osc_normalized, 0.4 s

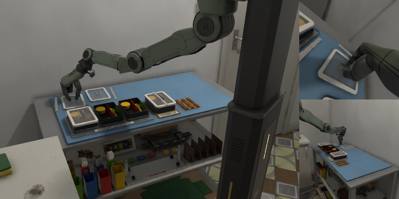R 842 86 862, 10 -7 -99, 56 83 0, 9, tips 19 31 149, 22 68 151, 8 52 81, -14 49 72. Base. Camera -414 986 1599, 55 -70 -45, -78 -62 1

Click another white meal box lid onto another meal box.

[-0.036, 0.000, 0.234, 0.000, 0.000, 0.000, 1.00, 0.000, 0.000, 0.000, 0.000, 0.000, 0.000, 0.000, 0.008, -0.025, 0.000, 0.007, -0.019, 0.000, 0.000, 0.000]
